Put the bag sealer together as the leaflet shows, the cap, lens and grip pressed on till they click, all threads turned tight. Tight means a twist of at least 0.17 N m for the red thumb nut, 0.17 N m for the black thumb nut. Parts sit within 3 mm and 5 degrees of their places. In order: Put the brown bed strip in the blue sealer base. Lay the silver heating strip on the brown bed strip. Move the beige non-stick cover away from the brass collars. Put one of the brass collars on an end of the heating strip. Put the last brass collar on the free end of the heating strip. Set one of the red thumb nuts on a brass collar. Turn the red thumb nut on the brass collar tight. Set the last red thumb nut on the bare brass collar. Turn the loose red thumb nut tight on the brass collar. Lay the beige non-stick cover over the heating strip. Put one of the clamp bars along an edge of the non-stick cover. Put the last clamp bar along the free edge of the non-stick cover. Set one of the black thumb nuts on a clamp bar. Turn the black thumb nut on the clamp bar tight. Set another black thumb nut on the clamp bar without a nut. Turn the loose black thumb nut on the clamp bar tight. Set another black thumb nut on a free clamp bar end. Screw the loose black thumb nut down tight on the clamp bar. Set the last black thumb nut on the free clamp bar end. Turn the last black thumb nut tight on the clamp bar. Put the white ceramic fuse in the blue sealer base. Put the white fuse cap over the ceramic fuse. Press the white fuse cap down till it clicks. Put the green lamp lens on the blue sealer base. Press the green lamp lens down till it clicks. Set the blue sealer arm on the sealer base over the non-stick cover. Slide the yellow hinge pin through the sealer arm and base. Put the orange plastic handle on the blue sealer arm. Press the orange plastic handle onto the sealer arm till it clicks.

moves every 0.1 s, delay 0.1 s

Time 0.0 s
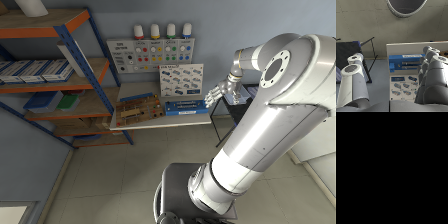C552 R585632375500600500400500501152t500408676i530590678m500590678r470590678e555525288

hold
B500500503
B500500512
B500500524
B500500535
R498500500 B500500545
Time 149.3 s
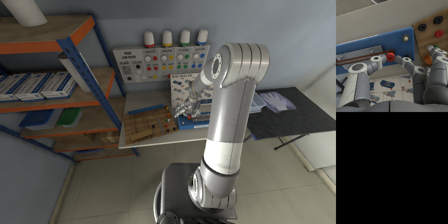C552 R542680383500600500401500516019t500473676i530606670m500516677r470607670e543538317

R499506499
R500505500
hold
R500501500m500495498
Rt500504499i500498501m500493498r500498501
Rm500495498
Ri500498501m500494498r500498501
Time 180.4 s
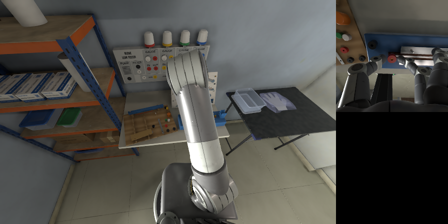C552 R543684383500600500595500531029t500473675i530614665m500525678r470612667e517544320

R500500500500447501500t500503500i500508493m500496500r500511491
R500500500500447501500t500504500m500495500
R500499500500454500500m500495500
R500500500500493500500t500501500m500499500
R500500500500535500500t500503499i500499501m500494498r500499501
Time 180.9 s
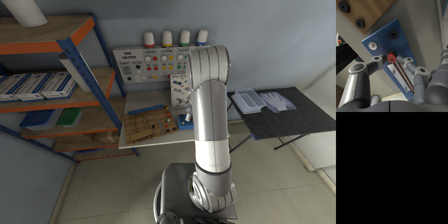C552 R543684383500600500535500594022t500476675i530624657m500521678r470624657e526541320

R500500500500552500500t500509497i500496504m500486495r500494505
R500500500500554500500t500514495i500493506m500479491r500493506
R500500499500554500500i500492506m500479491r500492506e475508500
R500500498500554500500i500492506r500492506
R499500500500553500500i500492506r500492506
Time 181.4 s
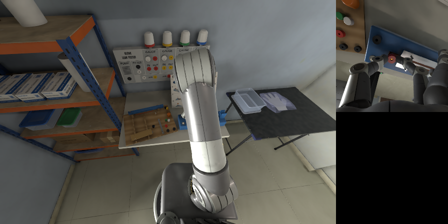C552 R543684383500600500597500523017t500478675i530617663m500519677r470616664e513545320

R500500500500553500500i500492505r500492505
R500500500500553500500i500492505r500492505
R499500500500554500500t500509497i500495503m500485495r500495503
R500500500500554500500t500503499i500502499m500495498r500502499
R500500500500550500500t500499500i500505497m500500499r500505497
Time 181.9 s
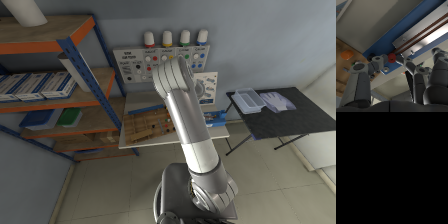C552 R543684383500600500569500428019t500477675i530607670m500520677r470606671e500552320

R498500499500531500500t500498500m500501500
Rt500497500m500502500
R501500500500501500500t500497500
Rt500499500
hold
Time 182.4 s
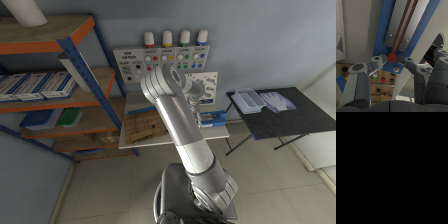C552 R543684383500600500537500407024t500475675i530611667m500522677r470611668e496554320

Rt500499500i500506496m500502500r500506496
R500500500500489500500t500498500i500509493m500503500r500510493
R500500500500470500500i500510493m500503501r500510492
R500500500500458500500t500498501i500507494r500507494
R500500500500455500500i500505496r500505496
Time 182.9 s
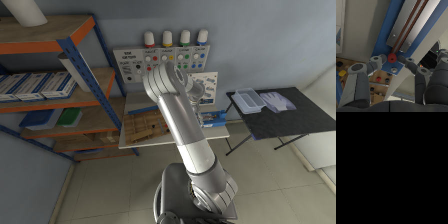C552 R543684383500600500563500423029t500473675i530621660m500525678r470620661e502551320

R500500499500462500500
R501500499500475500500
R501501498500487500500
Rr500502498
Rr500502498
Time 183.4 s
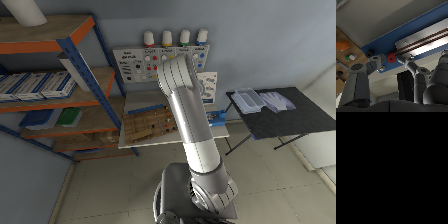C552 R543684382500600500593500464031t500472676i530625657m500526678r470623659e508547320

R500499500t500505500m500495500
hold
Rt500506500m500494500
Rt500501500m500499500
Rt500508497i500497502m500488495r500500499
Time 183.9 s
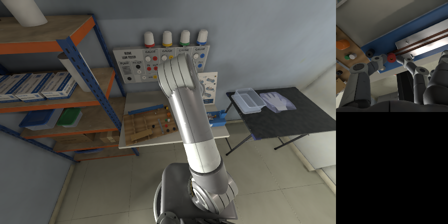C552 R543684382500600500593500464021t500476676i530625657m500521678r470622659e508547320

Rt500517493i500494505m500475489r500497502
Rt500524489i500493506m500466482r500494505
Rt500524489i500492506m500466482r500494505
R500499500500501500500t500524489i500492506m500466482r500495504
R500499500500509500500t500526488i500492506m500464480r500496503e492504500
